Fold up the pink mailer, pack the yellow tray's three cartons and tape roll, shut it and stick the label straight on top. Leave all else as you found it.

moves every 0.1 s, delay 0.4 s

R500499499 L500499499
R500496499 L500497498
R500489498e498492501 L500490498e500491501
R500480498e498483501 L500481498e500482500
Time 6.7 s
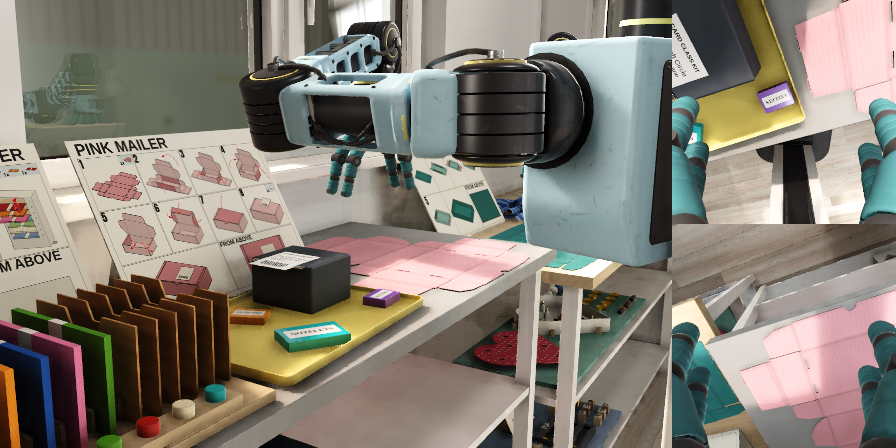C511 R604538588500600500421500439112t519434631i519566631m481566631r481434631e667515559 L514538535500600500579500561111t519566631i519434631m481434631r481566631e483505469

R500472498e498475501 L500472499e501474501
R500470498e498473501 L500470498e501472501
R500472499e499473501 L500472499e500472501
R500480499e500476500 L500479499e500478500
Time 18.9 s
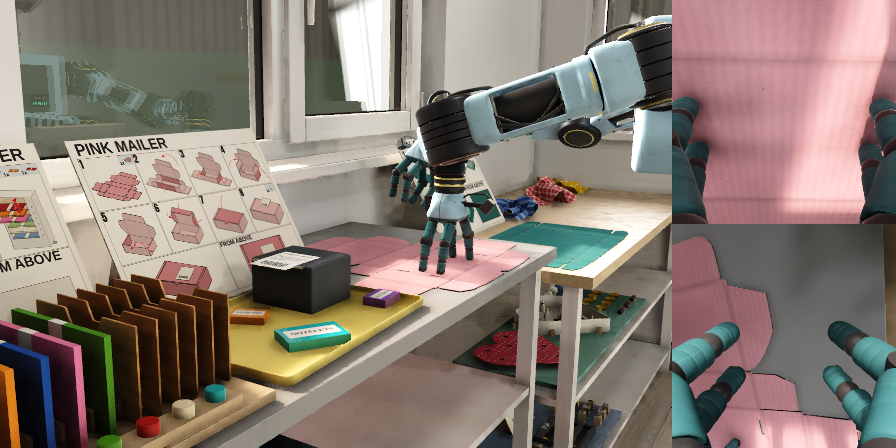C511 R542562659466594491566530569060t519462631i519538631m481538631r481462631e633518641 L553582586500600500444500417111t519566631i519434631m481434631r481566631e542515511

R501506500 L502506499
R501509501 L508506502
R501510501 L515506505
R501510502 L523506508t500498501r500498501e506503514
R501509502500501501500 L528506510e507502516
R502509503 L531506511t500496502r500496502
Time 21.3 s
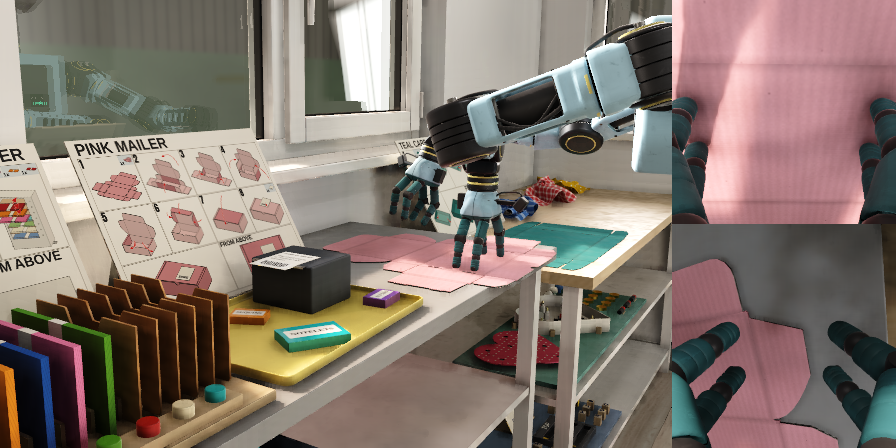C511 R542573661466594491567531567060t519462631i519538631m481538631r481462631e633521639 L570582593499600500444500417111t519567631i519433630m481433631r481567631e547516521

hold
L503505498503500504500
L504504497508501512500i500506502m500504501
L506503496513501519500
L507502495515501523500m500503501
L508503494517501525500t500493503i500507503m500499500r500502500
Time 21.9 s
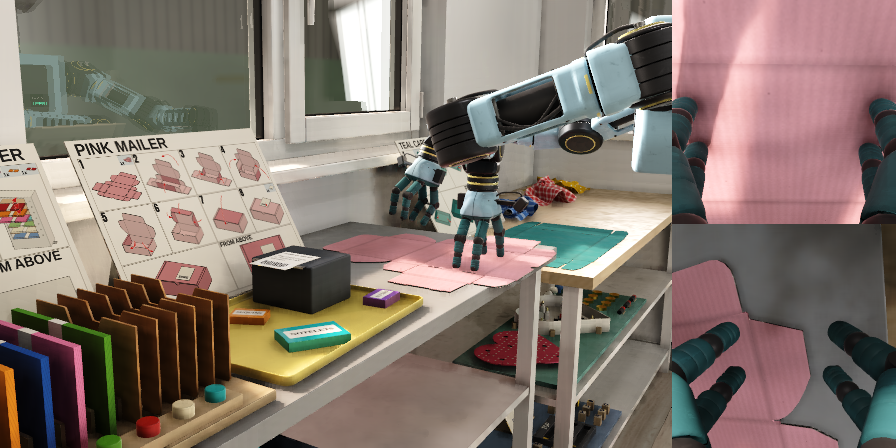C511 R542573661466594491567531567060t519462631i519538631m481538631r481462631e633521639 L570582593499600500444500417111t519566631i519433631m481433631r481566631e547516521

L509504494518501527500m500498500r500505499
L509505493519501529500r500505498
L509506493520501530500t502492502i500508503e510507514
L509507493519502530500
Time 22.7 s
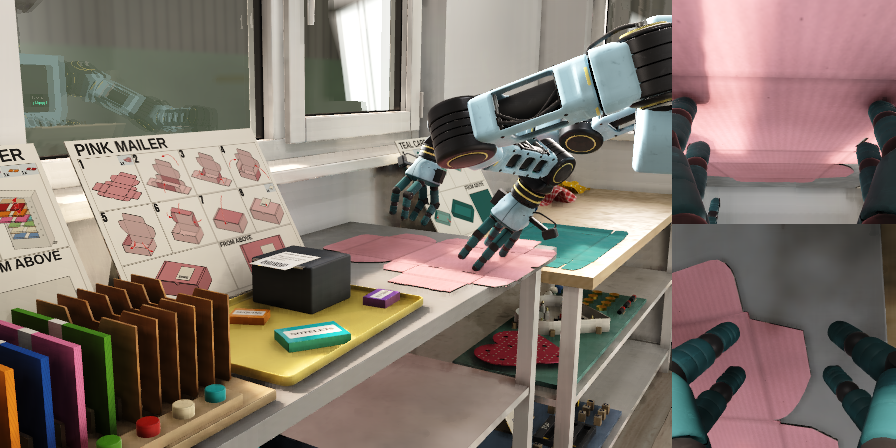C511 R542573661466593491567531567060t519462631i519538631m481538631r481462631e633521639 L573579591451581533445501416111t517566631i519432630m481434631r481565631e547517521

Li500509503
Lt505492503
Lt505492504i500510503
R500503499
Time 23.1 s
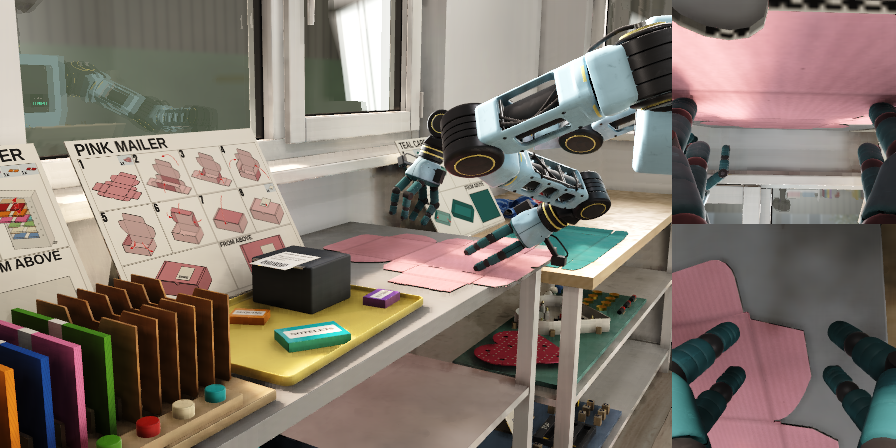C511 R542573661466594491567531567060t519462631i519538631m481538631r481462631e633521639 L575579590431556547445502417111t516566630i519433631m481434632r481566631e552520527

R498510497500501500500 Lt506491503
R497516495
R497518494 Lt507491503
R497514495
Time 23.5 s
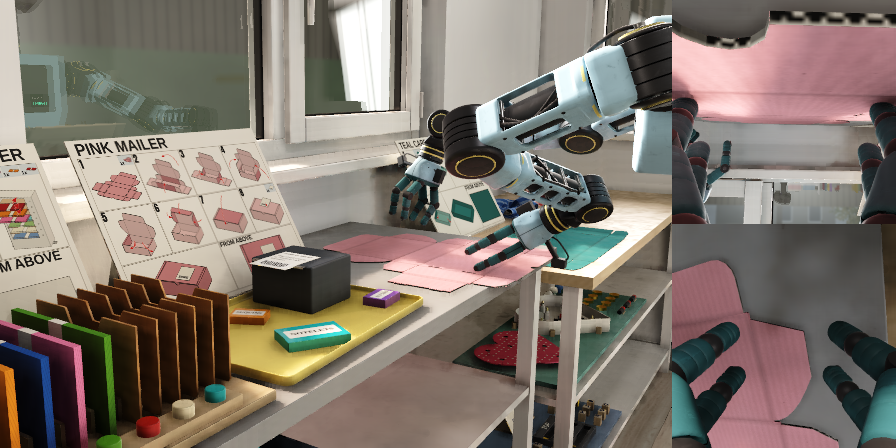C511 R542573661466593491567531567060t519462631i519538631m481538631r481462631e633521639 L575579590431554547444501417111t517567631i519433631m481434632r481566631e553520527

R497508494 Lt507490503
R495505492 Li500510503
R494505490
R493505490 Li500511503
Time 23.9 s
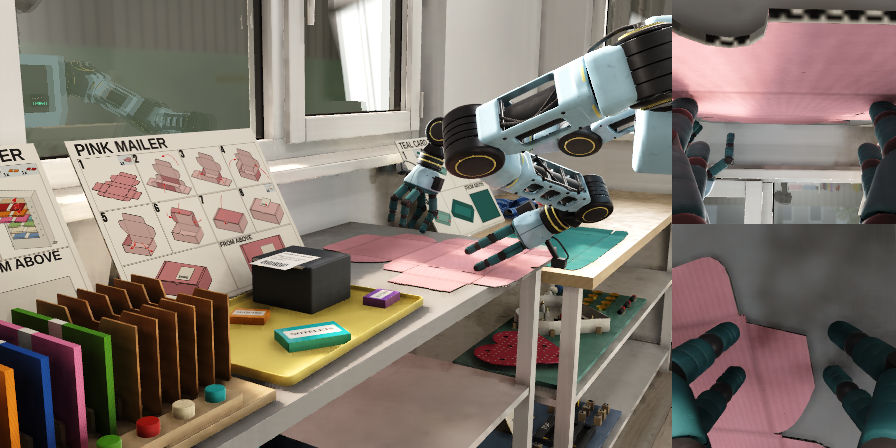C511 R541578660466593491568531567060t519462631i519538631m481538631r481462631e632522637 L575579590431554547444501417111t517567631i519433631m481434632r481566631e553520527

R494505490m500498501
R494505491 Li500511504
Rm500497501
R498502496m500496501 L502509498
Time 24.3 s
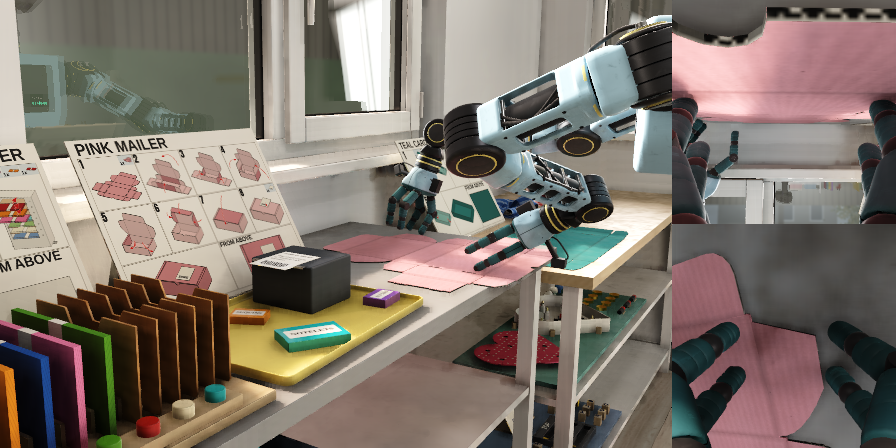C511 R540578658466594492568530567060t519462631i519538631m481540630r481462631e630522636 L575578590430554547444500417111t518567631i519433631m481434632r481566631e553520527

R499499498497500504500 Lt507489502i500512504
R500494499495500506500m500494501
R500490499493499509500m500494501
R500486498491498511500m500493501
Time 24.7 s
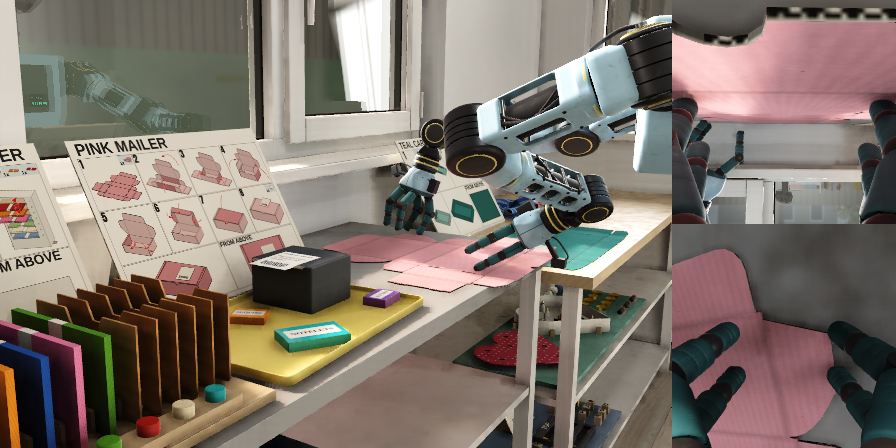C511 R539578656467594492568529567060t519462631i519538631m481541630r481462631e629522635 L575578590431554547444500417111t518567631i519433631m481434632r481566631e553520527

R500483497489497512500m500491501
R500483496488497513500m500489500 Lt506489504
R499483495488497514500m500488500 Lt506488504i500512504
R498484493488497514500m500486499 Li500512504
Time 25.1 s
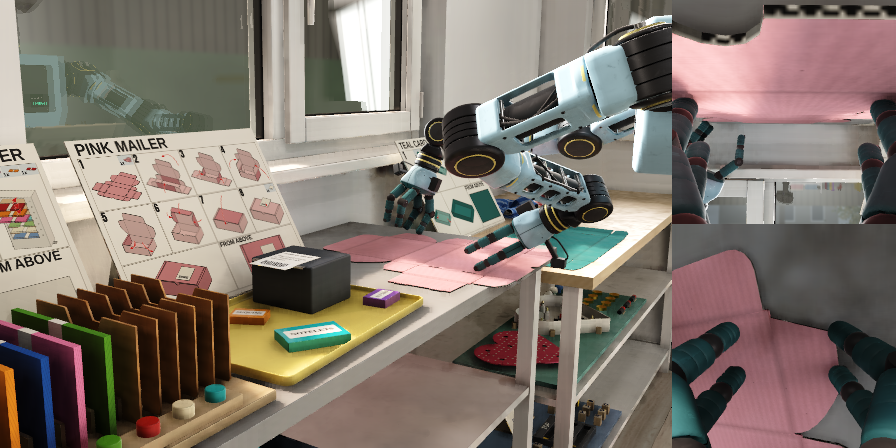C511 R538576655461591487565537566060t519462631i519538631m481543631r481462631e631523636 L575578590431554548443500417111t519567630i519433631m481434632r481566631e553520527

R497485492488498513500m500484499
R499488495489498511500m500483499 Lt505486504
R505493505491498510500m500496499
R510499514494498507500m500505500 Lt505486505
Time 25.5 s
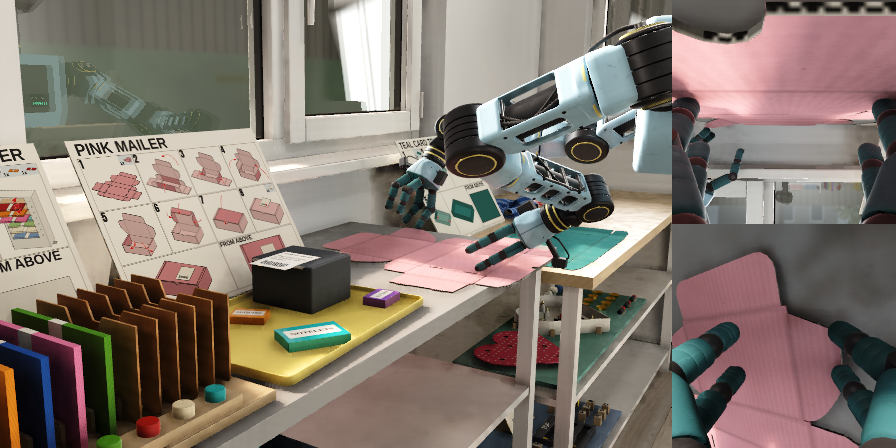C511 R539570655449582475556554562060t519462631i519538631m481545632r481462631e636526638 L575578590431554547444500417111t519568630i519434631m481434632r481566631e553520527

R512505518496499505500m500507500
R512510517
R512514516m500503500 Lt504486504
R509513513 Lt504485504
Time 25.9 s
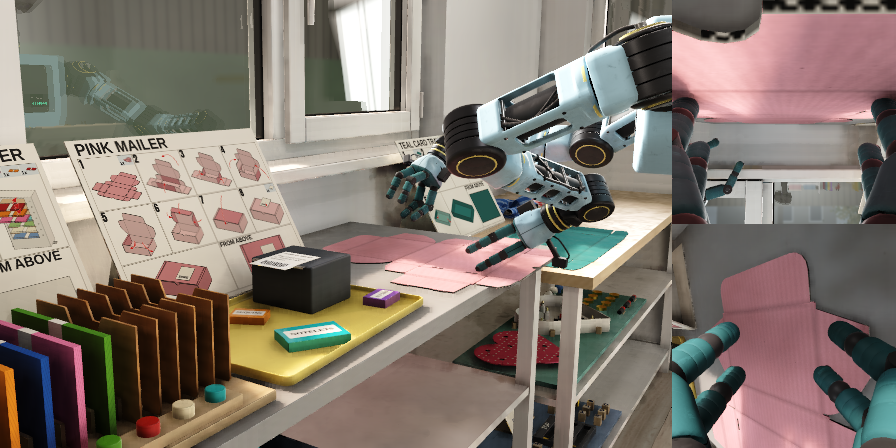C511 R539566654440571464547568557060t519462631i519538631m481531631r481462631e640528639 L575578590430555546445500417111t520567630i519434631m481434632r481566631e553520527

hold
R502503503500500500500
hold
Lt504485504
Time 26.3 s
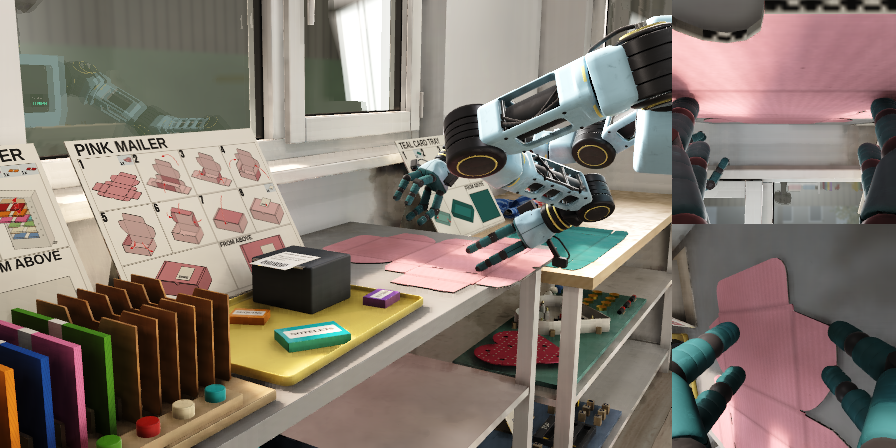C511 R543569660438568462544571555060t519462631i519538631m481537631r481462631e641529639 L575578590430555546445500417111t519567631i519434631m481434632r481566631e553520527

hold
Lt504484504
hold
R499501500
Lt503484505
Li500513503
hold
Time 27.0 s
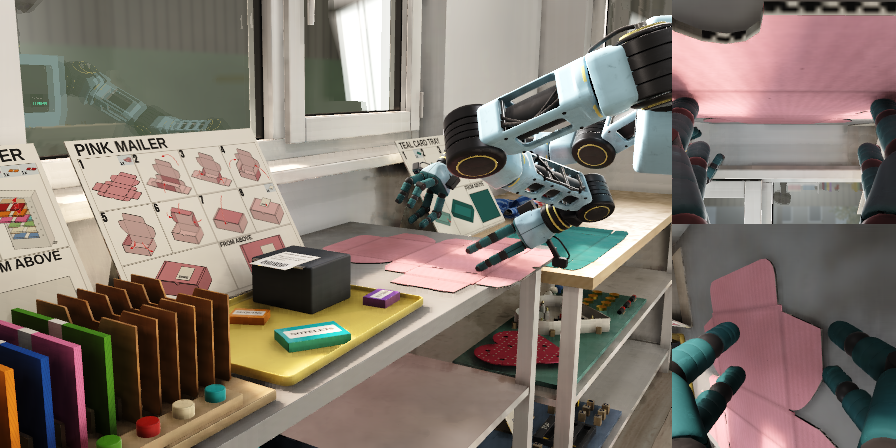C511 R544571661438568462544571555060t519462631i519538631m481537631r481462631e641529639 L575578590430555546445500417111t519567631i519433631m481434632r481566631e553520527

hold
R496502497504501495500 Lt504483505i500513504
R493505495509503490500
R491506493512504486500
R491507493514504485500
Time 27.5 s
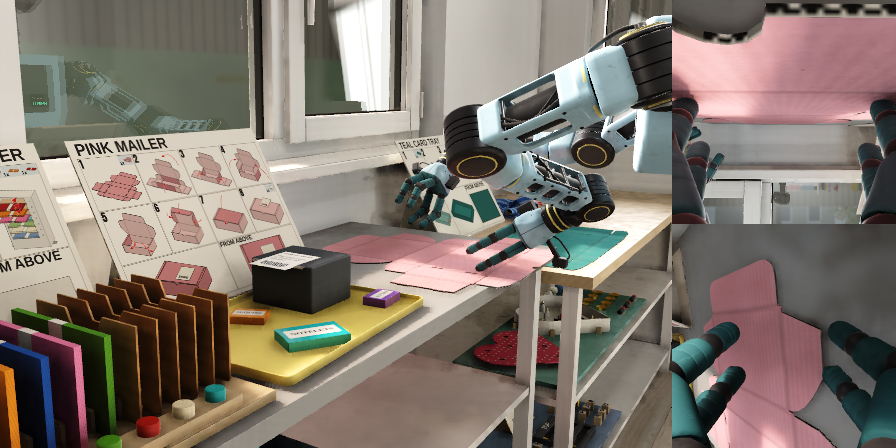C511 R544571661438568462544571555060t519462631i519538631m481537631r481462631e641529639 L575578590430555546445500416111t518567631i519434631m481434632r481566631e553521527

R491507493514504484500e483487497
R491508494514504483500e479485494
R491509494513504484500e477485491 Li500514505
R493510495512504487500
